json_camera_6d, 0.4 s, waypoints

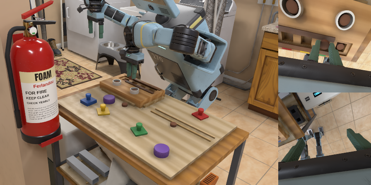R -242 -329 1570, -5 90 43, -58 -38 72, 110. L -37 -84 1374, -6 90 42, -72 -33 61, 23. Base. Camera 1415, 5 -90 -44
{"right": {"position": [-0.242, -0.329, 1.570], "rotation": [-0.814, 0.217, -0.539, -0.579, -0.380, 0.721], "gripper": 0.110}, "left": {"position": [-0.037, -0.084, 1.374], "rotation": [-0.694, 0.270, -0.667, -0.718, -0.332, 0.612], "gripper": 0.023}, "base": [0.000, 0.000, 0.000]}

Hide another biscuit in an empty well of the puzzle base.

{"right": {"position": [-0.242, -0.329, 1.569], "rotation": [-0.814, 0.216, -0.540, -0.579, -0.381, 0.721], "gripper": 0.110}, "left": {"position": [-0.027, -0.083, 1.389], "rotation": [-0.694, 0.281, -0.663, -0.719, -0.332, 0.611], "gripper": 0.019}, "base": [0.000, 0.000, 0.000]}
